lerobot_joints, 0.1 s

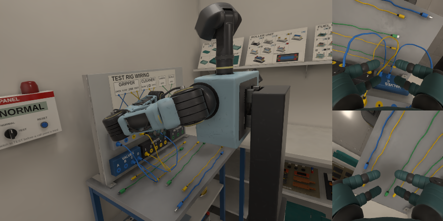R joints 45 98 -73 135 74 -66 8, 298 -353 154, 0 1 -100, 84 54 1, 24, tips 19 -20 109, 19 20 109, -19 20 109, -19 -20 109. L joints 73 17 -78 102 74 -100 10, 404 -8 241, 2 0 -100, -30 95 -1, 25, tips 19 20 109, 19 -21 109, -19 -20 109, -19 20 109. Torso joints 861. Base. Camera -187 670 602, 60 -77 -23, -80 -60 -8
{"right_j1.pos": 45.4, "right_j2.pos": 98.3, "right_j3.pos": -73.1, "right_j4.pos": 134.6, "right_j5.pos": 74.1, "right_j6.pos": -66.2, "right_j7.pos": 8.1, "right_grip.pos": 21, "right_thumb_x.pos": 18.6, "right_thumb_y.pos": -20.2, "right_thumb_z.pos": 109.3, "right_index_x.pos": 18.6, "right_index_y.pos": 19.9, "right_index_z.pos": 108.9, "right_middle_x.pos": -18.6, "right_middle_y.pos": 20.2, "right_middle_z.pos": 109.0, "right_ring_x.pos": -18.6, "right_ring_y.pos": -20.1, "right_ring_z.pos": 109.0, "left_j1.pos": 72.8, "left_j2.pos": 16.8, "left_j3.pos": -77.7, "left_j4.pos": 102.5, "left_j5.pos": 73.8, "left_j6.pos": -99.9, "left_j7.pos": 9.8, "left_grip.pos": 22, "left_thumb_x.pos": 18.6, "left_thumb_y.pos": 20.3, "left_thumb_z.pos": 109.2, "left_index_x.pos": 18.6, "left_index_y.pos": -20.8, "left_index_z.pos": 108.9, "left_middle_x.pos": -18.6, "left_middle_y.pos": -20.3, "left_middle_z.pos": 109.0, "left_ring_x.pos": -18.6, "left_ring_y.pos": 20.4, "left_ring_z.pos": 109.0, "t1.pos": 860.7, "forward.pos": 0.0, "left.pos": 0.0, "turn_left.pos": 0.0}

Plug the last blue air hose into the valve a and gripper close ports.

{"right_j1.pos": 42.0, "right_j2.pos": 104.0, "right_j3.pos": -78.4, "right_j4.pos": 133.9, "right_j5.pos": 71.5, "right_j6.pos": -57.4, "right_j7.pos": 16.5, "right_grip.pos": 21, "right_thumb_x.pos": 18.6, "right_thumb_y.pos": -20.2, "right_thumb_z.pos": 109.2, "right_index_x.pos": 18.6, "right_index_y.pos": 20.0, "right_index_z.pos": 108.9, "right_middle_x.pos": -18.6, "right_middle_y.pos": 20.3, "right_middle_z.pos": 109.0, "right_ring_x.pos": -18.6, "right_ring_y.pos": -19.6, "right_ring_z.pos": 108.9, "left_j1.pos": 69.0, "left_j2.pos": 22.8, "left_j3.pos": -78.3, "left_j4.pos": 114.2, "left_j5.pos": 73.1, "left_j6.pos": -100.7, "left_j7.pos": 27.8, "left_grip.pos": 22, "left_thumb_x.pos": 18.6, "left_thumb_y.pos": 20.3, "left_thumb_z.pos": 109.3, "left_index_x.pos": 18.6, "left_index_y.pos": -20.5, "left_index_z.pos": 108.8, "left_middle_x.pos": -18.6, "left_middle_y.pos": -20.0, "left_middle_z.pos": 108.8, "left_ring_x.pos": -18.6, "left_ring_y.pos": 20.8, "left_ring_z.pos": 108.9, "t1.pos": 860.3, "forward.pos": 0.0, "left.pos": 0.0, "turn_left.pos": 0.0}
